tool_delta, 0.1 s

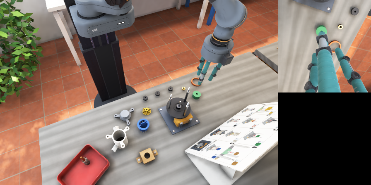R 268 587 495, -2 100 0, -99 -2 12, 50. Base. Camera 1581, -3 81 58, 100 4 0

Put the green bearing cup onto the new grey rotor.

R499496552501500500500 B500500500
